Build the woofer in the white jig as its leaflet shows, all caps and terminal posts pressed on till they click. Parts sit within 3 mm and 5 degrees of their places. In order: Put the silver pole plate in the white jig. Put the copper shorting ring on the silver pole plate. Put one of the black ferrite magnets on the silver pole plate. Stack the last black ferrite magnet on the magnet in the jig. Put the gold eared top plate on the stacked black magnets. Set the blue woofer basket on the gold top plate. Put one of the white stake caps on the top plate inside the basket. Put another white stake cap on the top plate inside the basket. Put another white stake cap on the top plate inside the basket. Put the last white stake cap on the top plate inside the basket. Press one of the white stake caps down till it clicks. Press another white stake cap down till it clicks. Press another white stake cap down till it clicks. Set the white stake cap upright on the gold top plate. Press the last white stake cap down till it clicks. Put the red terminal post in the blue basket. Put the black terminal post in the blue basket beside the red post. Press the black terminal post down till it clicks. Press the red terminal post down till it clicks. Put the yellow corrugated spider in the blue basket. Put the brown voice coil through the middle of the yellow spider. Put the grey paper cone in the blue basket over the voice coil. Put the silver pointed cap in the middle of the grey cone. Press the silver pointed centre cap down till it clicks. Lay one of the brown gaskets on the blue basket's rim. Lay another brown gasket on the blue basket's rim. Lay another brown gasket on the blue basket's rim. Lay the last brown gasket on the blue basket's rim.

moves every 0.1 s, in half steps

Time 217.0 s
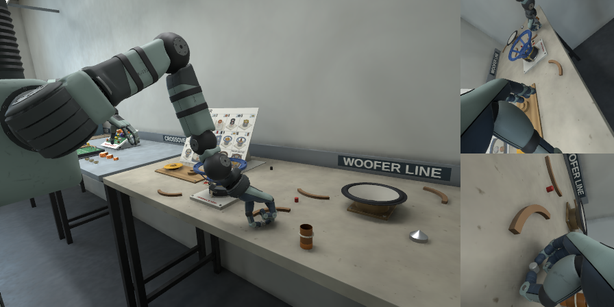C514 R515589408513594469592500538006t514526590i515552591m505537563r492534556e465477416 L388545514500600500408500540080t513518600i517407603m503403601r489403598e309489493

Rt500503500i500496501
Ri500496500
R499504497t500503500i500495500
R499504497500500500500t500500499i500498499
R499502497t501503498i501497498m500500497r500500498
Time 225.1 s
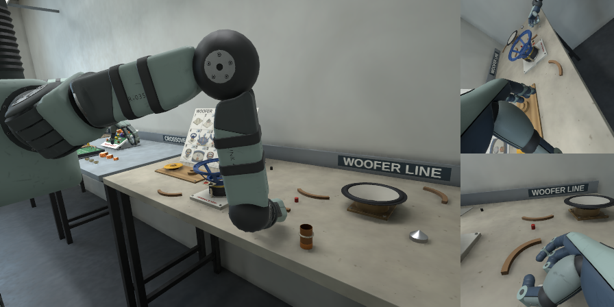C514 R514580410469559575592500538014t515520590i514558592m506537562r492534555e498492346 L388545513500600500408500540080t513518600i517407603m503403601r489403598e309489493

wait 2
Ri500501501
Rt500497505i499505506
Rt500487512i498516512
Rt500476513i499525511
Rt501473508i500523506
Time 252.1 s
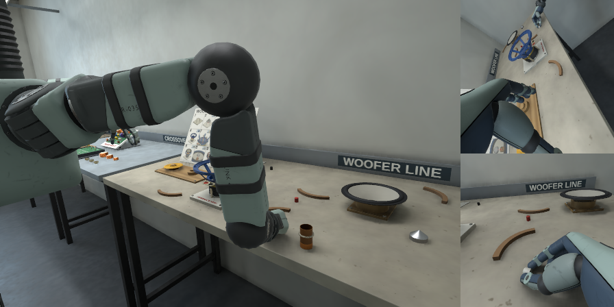C514 R513585406469560574592500538003t512527605i513548606m506536557r492535550e497497339 L388545513500600500408500540080t513518600i517407603m503403601r489403598e309489493

Rt500499500i500501500
Rt500499500i500501500
Rt500496500i499505500
Rt500493500i499510500m500500502r500499502
Rt500495500i499508500m500500504r500499504
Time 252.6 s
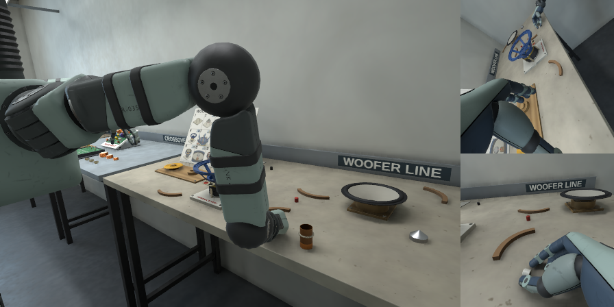C514 R514585406469560574592500538011t512522605i513555606m506536558r492534551e497497339 L388545513500600500408500540080t513518600i517407603m503403601r489403598e309489493

Rt500498500
Rr500500503
Rm500500502
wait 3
R498498499
R498494499
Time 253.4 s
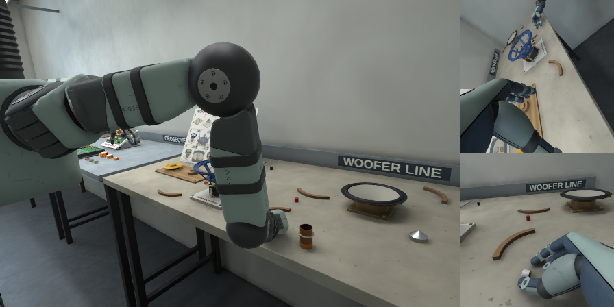C514 R513585406469560574592500538013t512521605i512557606m506536562r492534555e497497339 L388545513500600500408500540080t513518600i517407603m503403601r489403598e309489493

R498484499
R498478499496500498500
R497482501491500496500
R497488501484500492500
R497492501478502490500
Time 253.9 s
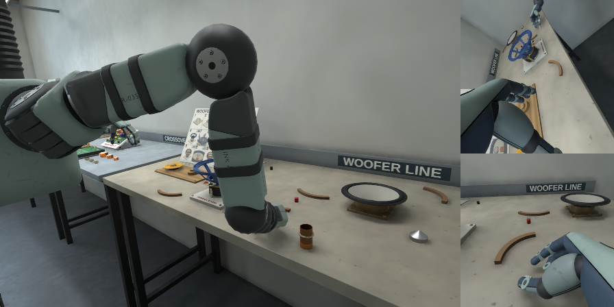C514 R513582406471566570592500538013t512521605i512557606m506536562r492534555e496490342 L388545513500600500408500540080t513518600i517407603m503403601r489403598e309489493

R497490501475502488500
R497490501471502486500
R497488501467500486500
R496490503467500486500
R495492502468502484500
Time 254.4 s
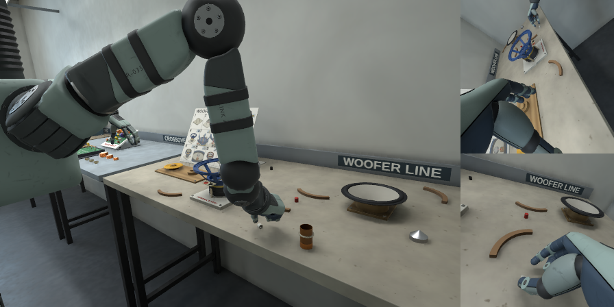C514 R513580406481585550593499538013t512521605i512558606m506536562r492534555e494476355 L388545513500600500408500540080t513518600i517407603m503403601r489403598e309489493

R495494502468502484500
R495494502468500484500
R496496503468500484500
R496498503468502484500
R496498503467502486500
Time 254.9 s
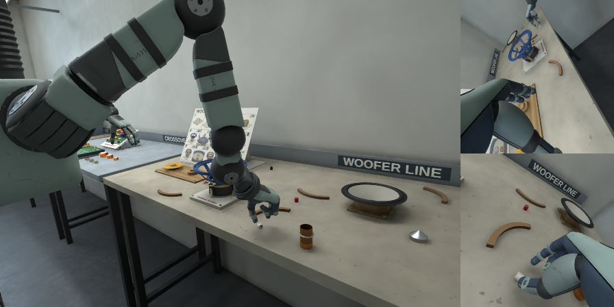C514 R513580405495597523593497537013t512521605i512558606m506536562r492534555e486466375 L388545513500600500408500540080t513518600i517407603m503403601r489403598e309489493

R496498503467500486500
R495500502469500485500
R495500502473500487500
R497500501477500489500
R500502500480500490500
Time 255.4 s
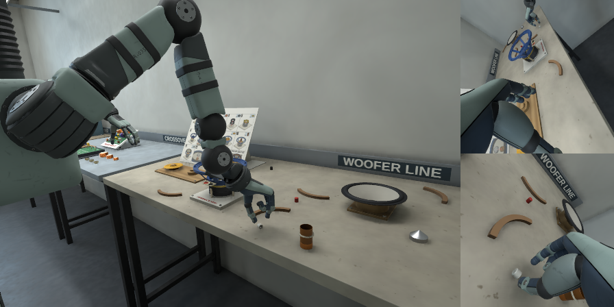C514 R512580406507600496592495539013t512521605i512558606m506536562r492534555e475464397 L388545514500600500408500540080t513518600i517407603m503403601r489403598e309489493

R501502498486500493500
R498500499491500496500
R499500497
hold
hold
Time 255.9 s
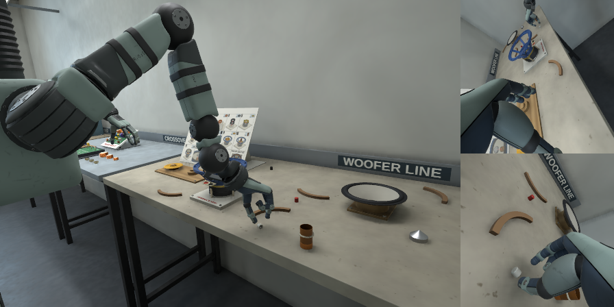C514 R512580405510599489592495539013t512521605i512558606m506536562r492534555e471466403 L388545514500600500408500540080t513518600i517407603m503403601r489403598e309489493

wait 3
R500500496
hold
R502502496
hold
hold
R499498497
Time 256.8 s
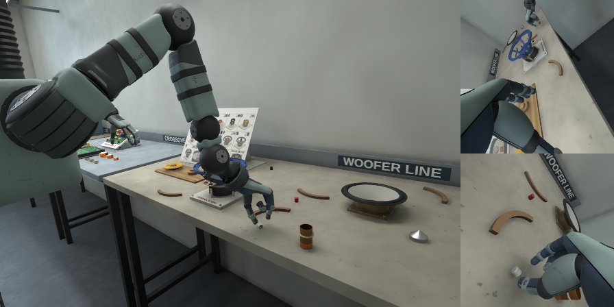C514 R513581405510599489592495539013t512521605i512558606m506536562r492534555e471466403 L388545514500600500408500540080t513518600i517407603m503403601r489403598e309489493

R498500499
R497502501497502501500
R497504501
R495506502496500503500
R496506503495500502500
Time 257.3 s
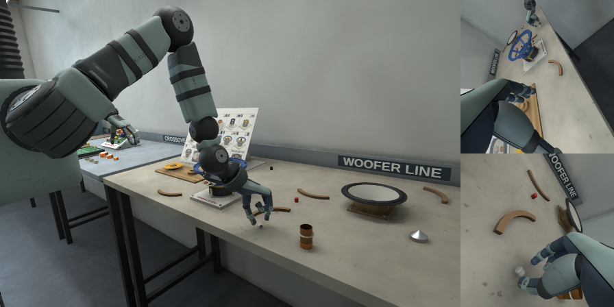C514 R512582406509599486592497539013t512521605i512558606m506536562r492534555e470467404 L388545514500600500408500540080t513518600i517407603m503403601r489403598e309489493

R496506503
R497508501
R498510499
R499510497499500502500
R499508497
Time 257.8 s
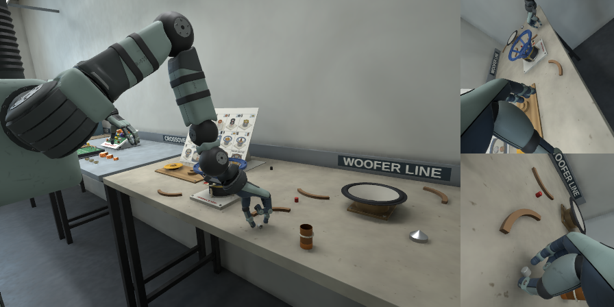C514 R511584407508598484592498538013t512521605i512558606m506536562r492534555e470469407 L388545514500600500408500540080t513518600i517407603m503403601r489403598e309489493

R499508497500500500500
R499508497
R501506498
R501504498
R499500497
hold
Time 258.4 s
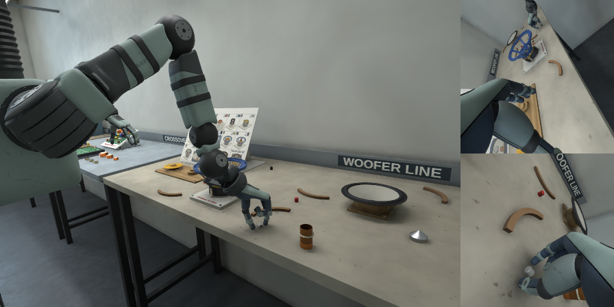C514 R511585407508598484592498539013t512521605i512558606m506536562r492534555e470470407 L388545514500600500408500540080t513518600i517407603m503403601r489403598e309489493

R502500496
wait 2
Rt501501499
hold
R501500498
Rt500503500i500496500
R501500498i501494500
Rt500503501i501493500
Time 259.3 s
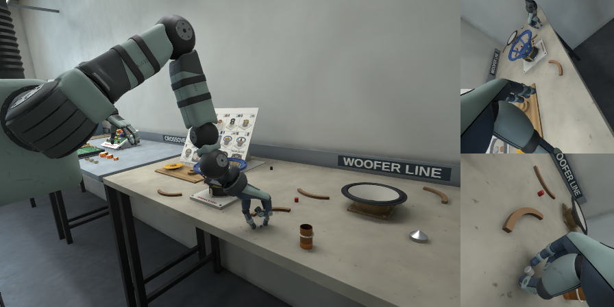C514 R511585407508598485592498538009t513524604i513555606m506536562r492534555e470470407 L388545514500600500408500540080t513518600i517407603m503403601r489403598e309489493

Rt500503501i501493500
Rt500504500i501494500
Rt500506500i501494500
Rt500507499i501494499
Rt500504499i500496499
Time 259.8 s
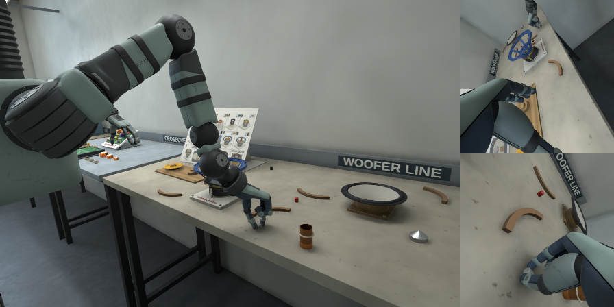C514 R511585407508598485592498538002t513527605i514547606m506536562r492534555e470470407 L388545514500600500408500540080t513518600i517407603m503403601r489403598e309489493

Rt501508498i501492497m500500498r500500499
Rt501508497m500500497r500500497
Rt501510497i501490497
Ri501491497m500500497
Rm500500497r500500498
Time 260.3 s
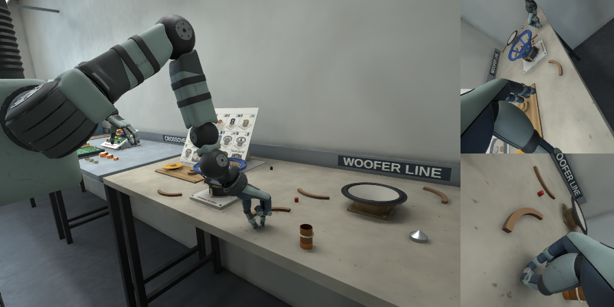C514 R511585407508598485592498538001t512527605i513546606m506536559r492534552e470470407 L388545514500600500408500540080t513518600i517407603m503403601r489403598e309489493

hold
Rm500500497r500500498
R502498496
R500492496502500501500r500501498
R500488496505500503500
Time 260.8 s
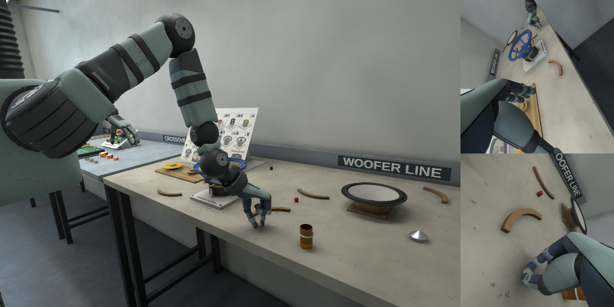C514 R511584407508599485592498538001t512527605i513546606m506536555r492535549e470469407 L388545514500600500408500540080t513518600i517407603m503403601r489403598e309489493

R500490496511500505500m500501499
R501494494516500508500
R502494492523500509500
R504494491528500511500
R504496491532500513500
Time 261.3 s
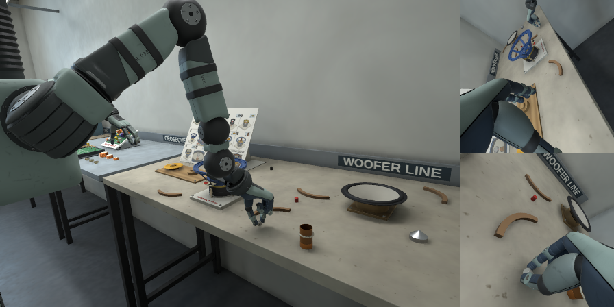C514 R511583406500600504593499538002t512527605i513546606m506537554r492535549e478466394 L388545514500600500408500540080t513518600i517407603m503403601r489403598e309489493

R503498490535498515500
R503498490535498515500
R503498490535500515500
R502500492537500515500
R501502494537500515500
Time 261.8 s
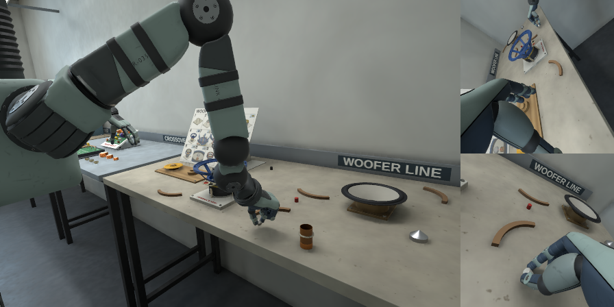C514 R512582406486593535593499538002t512527605i513546606m506537554r492535549e490471368 L388545513500600500408500540080t513518600i517407603m503403601r489403598e309489493

R502502492535498515500
R499502493535498515500
R499504493535500515500
R501506494535500515500
R501504494533500514500
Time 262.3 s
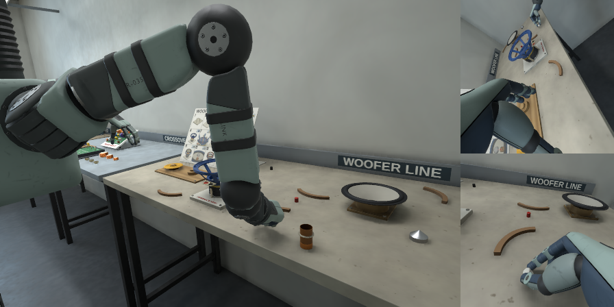C514 R512583405475574562592500538002t512527605i513546606m506537554r492535549e496484349 L388545513500600500408500540080t513518600i517407603m503403601r489403598e309489493

R500504496530500512500
R498506495524500509500
R499504497519500507500
R499502497515500505500
R499502497509500504500
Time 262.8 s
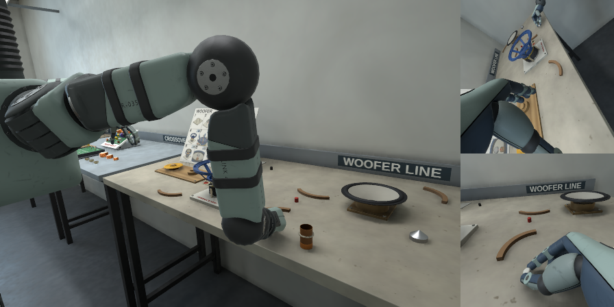C514 R512583405470560574592500538002t512527605i513546606m506537554r492535549e497495340 L388545513500600500408500540080t513518600i517407603m503403601r489403598e309489493

hold
R498500499502500501500
hold
R498498499
hold
hold
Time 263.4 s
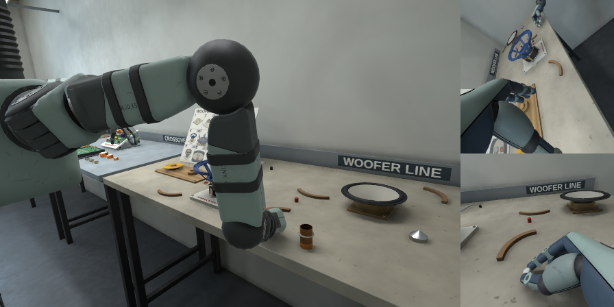C514 R512583405469559575592500538002t512527605i513546606m506537554r492535549e496496339 L388545513500600500408500540080t513518600i517407603m503403601r489403598e309489493

R497498501
R497496501
hold
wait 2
R498500499
R498502499
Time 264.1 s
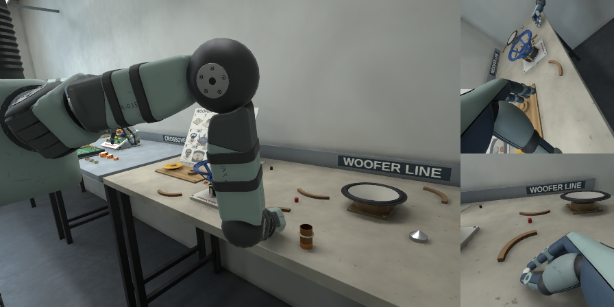C514 R512583406469559575592500538002t512527605i513546606m506537554r492535549e497496339 L388545513500600500408500540080t513518600i517407603m503403601r489403598e309489493

R499504497
R499504497
R498504499
R498504499
R498506499498498499500
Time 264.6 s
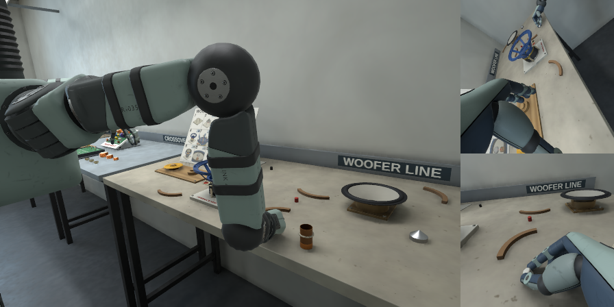C514 R512584406469559575592500538002t512527605i513546606m506537554r492535549e497497339 L388545513500600500408500540080t513518600i517407603m503403601r489403598e309489493

R498504499
R498504499
R498498499
hold
hold
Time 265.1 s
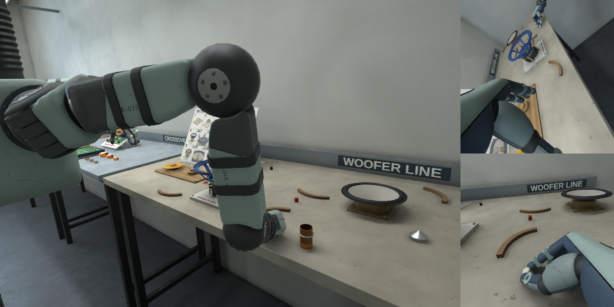C514 R512585405469559574592500539002t513527605i514546606m506537554r492535549e497497339 L388545513500600500408500540080t513518600i517407603m503403601r489403598e309489493

hold
hold
hold
hold
Rt501507499i501493498
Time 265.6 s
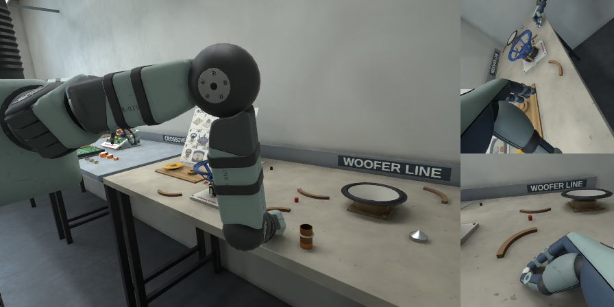C514 R512585406469559574592500539002t513527605i514546606m506537554r492535549e497497339 L388545513500600500408500540080t513518600i517407603m503403601r489403598e309489493

Rt500502499i500498499
Rt500499500i500501500
hold
Rt500499500i500501500
hold
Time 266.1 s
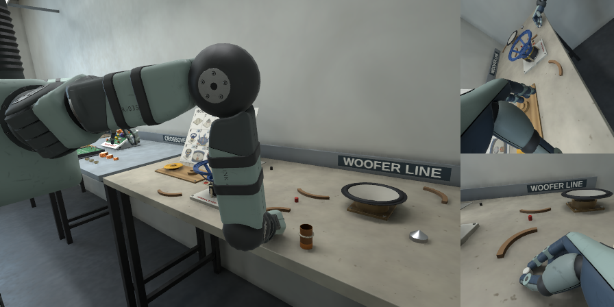C514 R512585406469559574592500539004t513525605i513548606m506537554r492535549e497497339 L388545513500600500408500540080t513518600i517407603m503403601r489403598e309489493

Rt500497500i499503500
Rt500493499i499508499m500500502r500499502
Ri499510499m500499503r500499504
Rt500496500m500499504r500499505
Rt500499500i500504500m500500502r500500504
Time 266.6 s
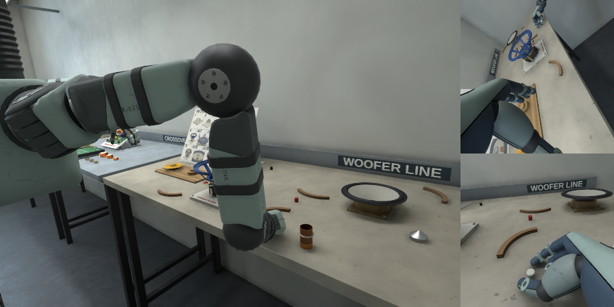C514 R512585406469559574592500539015t512519604i512557605m506537557r492534552e497497339 L388545513500600500408500540080t513518600i517407603m503403601r489403598e309489493

Rt500502500m500500502r500500503
Rm500500502
hold
Rm499500502
hold
R498496499m500500502
R498486499m500500502
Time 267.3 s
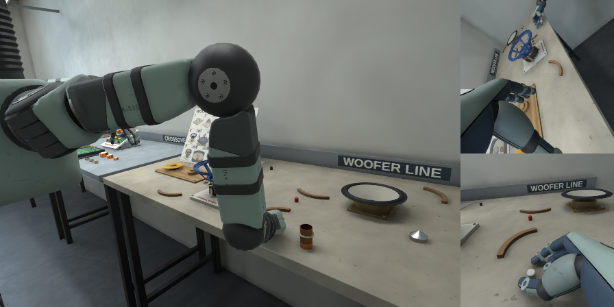C514 R512584406469559574592500539013t512521604i513558605m505536561r492534555e497497339 L388545513500600500408500540080t513518600i517407603m503403601r489403598e309489493

R498476499
R498470499496498498500
R498470499491494496500
R500474500484488492500
R502482501480484490500
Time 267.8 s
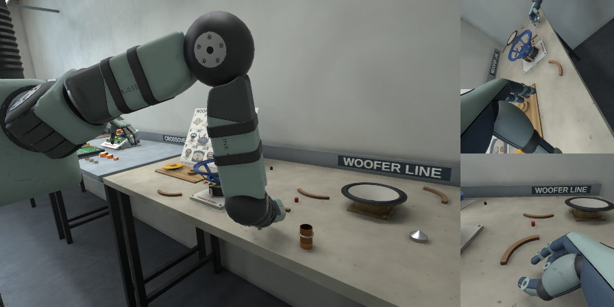C514 R512578406467566567590500544013t512521604i513558605m505536562r492534555e496488343 L388545513500600500408500540080t513518600i517407603m503403601r489403598e309489493

R502488501476480486500
R502492501475480483500
R502492501476480482500
R500494500476478482500
R500494500475478479500
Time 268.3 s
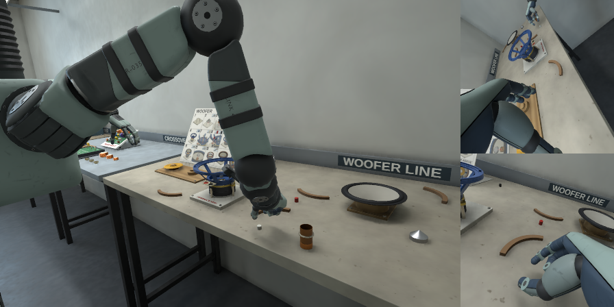C514 R512577405468584544579498561013t512521604i513558605m505536562r492534555e494476355 L388545513500600500408500540080t513518600i517407603m503403601r489403598e309489493

R499496502475478477500
R499498502477478478500
R500498500479478479500
R500500500480478477500
R500500500481478475500
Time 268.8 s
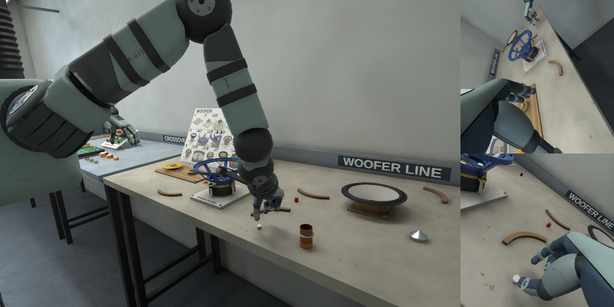C514 R513577405481596521565496576013t512521604i513558605m505536562r492534555e490470366 L388545513500600500408500540080t513518600i517407603m503403601r489403598e309489493

R498500499483478474500
R498500499483480474500
R498502499486482478500
R498502499489484481500
R496502498492488485500
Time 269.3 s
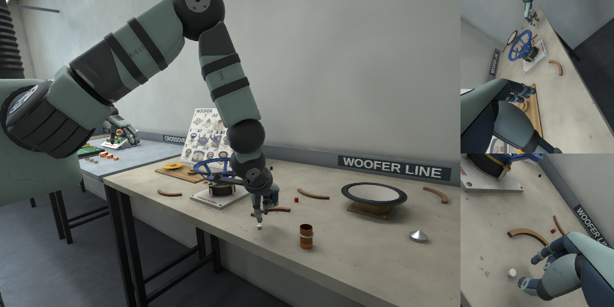C514 R513578405499600507550495586013t512521604i513558605m505536562r492534555e487467374 L388545513500600500408500540080t513518600i517407603m503403601r489403598e309489493

R498502499494492488500
R498500499496494494500
R499500497499498497500
hold
hold
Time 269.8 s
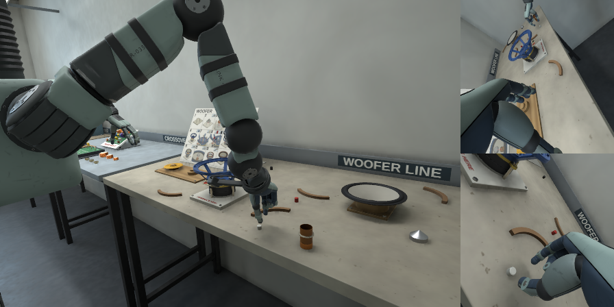C514 R513578405503600505547495588013t512521604i513558605m505536562r492534555e487467375 L388545513500600500408500540080t513518600i517407603m503403601r489403598e309489493

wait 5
R499502497
R496506498
R496508500
R493508501
R493510501
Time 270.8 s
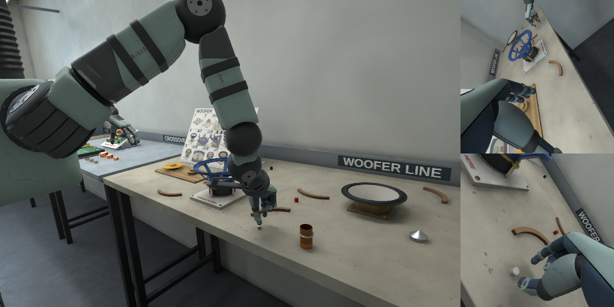C514 R513580405503600505548495588013t512521604i513558605m505536562r492534555e488468376 L388545513500600500408500540080t513518600i517407603m503403601r489403598e309489493

R494510499
R494510499
R496508500
R496510500
R496510498
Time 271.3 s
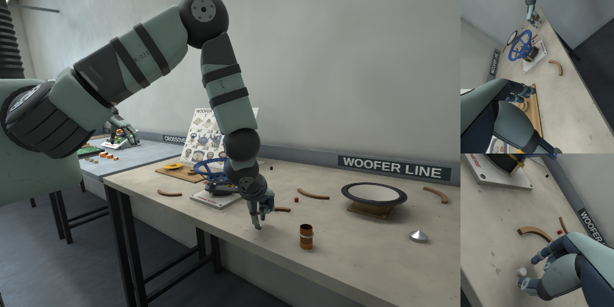C514 R511583405503600505548495588013t512521604i513558605m505536562r492534555e489471376 L388545513500600500408500540080t513518600i517407603m503403601r489403598e309489493

R498510499
R498508499
R499506497
R499506497
R501506498
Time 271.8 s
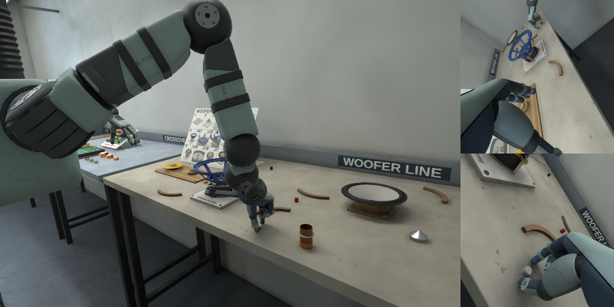C514 R511585405503600505547495588013t512521604i513558605m505536562r492534555e490473376 L388545513500600500408500540080t513518600i517407603m503403601r489403598e309489493

R501506498
R499500497
hold
hold
hold
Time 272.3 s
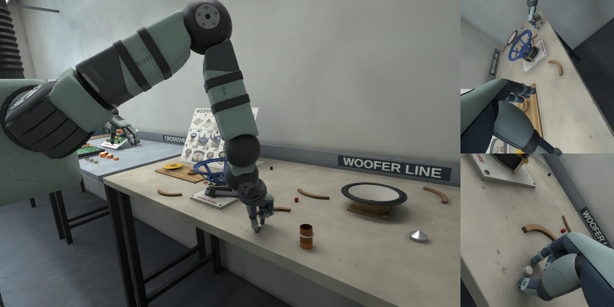C514 R511585405502600505547495588013t513521604i513558605m505536562r492534555e490473377 L388545513500600500408500540080t513518600i517407603m503403601r489403598e309489493

hold
Rt500500501
hold
R499500497500498500500
Rt500502500i500498500
Rt500506500i500496500
Ri500495500
Rt500506499i500495500
